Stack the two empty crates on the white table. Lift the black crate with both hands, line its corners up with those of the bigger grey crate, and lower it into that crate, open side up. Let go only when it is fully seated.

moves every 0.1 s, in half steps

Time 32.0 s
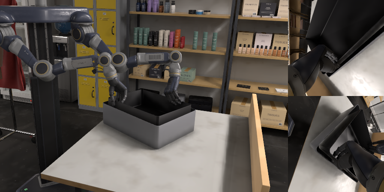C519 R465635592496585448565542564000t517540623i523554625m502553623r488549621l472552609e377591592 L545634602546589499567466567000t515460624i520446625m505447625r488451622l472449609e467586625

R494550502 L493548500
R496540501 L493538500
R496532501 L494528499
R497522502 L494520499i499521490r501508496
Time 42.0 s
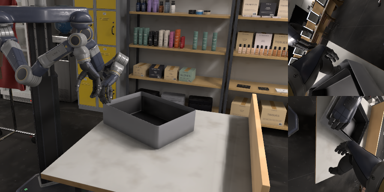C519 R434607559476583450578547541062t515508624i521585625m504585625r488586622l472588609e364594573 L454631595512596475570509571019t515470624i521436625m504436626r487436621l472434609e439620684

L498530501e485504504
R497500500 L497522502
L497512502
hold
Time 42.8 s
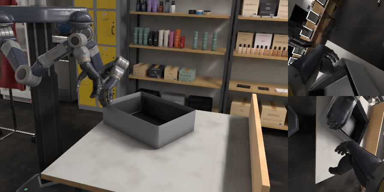C519 R434607558476583450578547541062t515508624i521585625m504585625r488586622l472588609e364594573 L454636596512596476570509571013t515468624i521439625m504440625r487439621l472438609e436621684

Lt501496500i500505500m500504500r500505500l500505500
Lt500497500i500505500m500504500r500505500l500505500
Lt500497500i500505500m500505500r500505500l500505500
Lt500497500i500505500m500505500r500505500l500505500
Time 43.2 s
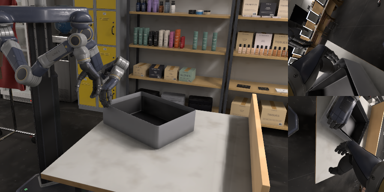C519 R434607558476583450578547541062t515508624i521585625m504585625r488586622l472588609e364594573 L454636595512596476570509571004t515464624i521445626m504445626r487445622l472444609e435621684

Lt500496500i500505500m500501500r500505500l500504500
Lt500496500i500501499m500499499
L508500504t500496500i500500499r501500500
L521500504t501488496i499509497m500505499r501503499l500504500
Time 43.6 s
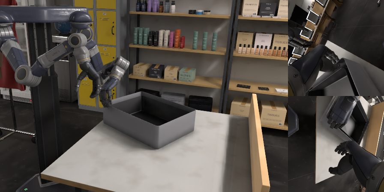C519 R434607558476583450578547541062t515508624i521585625m504585625r488586622l472588609e364594573 L455636595511596476570510571001t515460624i521445626m504444625r487447622l472447609e436621684

L535500507500502500500t503474487i498520492m501511496r501505498
R498498501 L546500505t506462476i497528486m501515493r501508496
L558500507499502498500t506461475i497526486m501513493
L566500508i496526486m501513493r501505498
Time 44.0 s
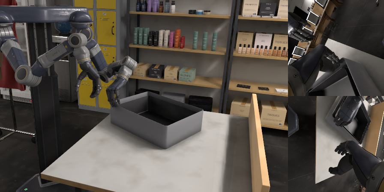C519 R434607558476583450578547541062t515508624i521585625m504585625r488586622l472588609e364594573 L466636597511596475571510569000t516459623i522448626m505447625r488449621l472451609e443618685

L569500509502502499500r501504498
L566500508502502499500t505462476i497527486
L566500508500502500500
L569502509500504500500e546468495
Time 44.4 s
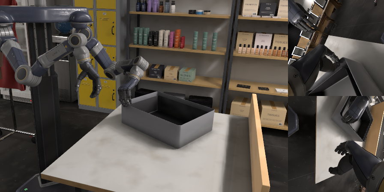C519 R434607558477583450578547541062t515508624i521585625m504585625r488586622l472588609e364594573 L481636598510596475573510568000t517459623i521447626m509447625r488450620l472451609e452612684

L569502509e546466495
L568502507500502497500m496514492r500502499
L566502508500504497500
L566502508502504499500
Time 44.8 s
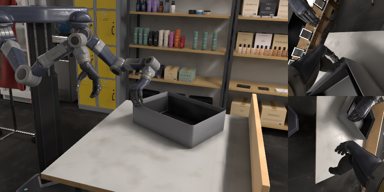C519 R434607558476583450578547541062t515508624i521585625m504585625r488586622l472588609e364594573 L494636600510596475575510566000t517458623i521447626m509447625r488450620l472451609e462605682

L569502509500504500500
L569502509500504500500
L566502508500504497500m496515491r500501500
L563502508500506497500
